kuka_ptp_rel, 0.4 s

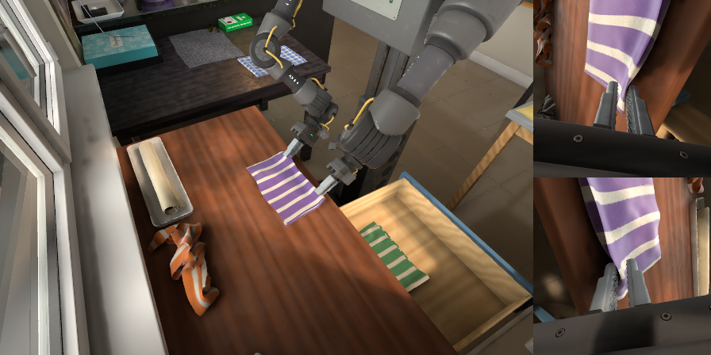R joints 46 -6 -139 90 -49 -96 99, 326 -32 830, 79 12 -61, 61 -2 79, 13. L joints 49 7 -143 99 -53 -101 105, 331 167 831, 78 -2 -62, -62 1 -78, 13. Torso joints 940. Camera 783 602 1606, -32 -57 -76, -86 51 -1

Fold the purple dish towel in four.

R: PTP_REL {A1 -1.93, A2 2.86, A3 3.87, A4 4.01, A5 -0.75, A6 -4.65, A7 -3.43}
L: PTP_REL {A1 -2.14, A2 3.47, A3 4.45, A4 3.96, A5 -1.03, A6 -4.42, A7 -3.88}
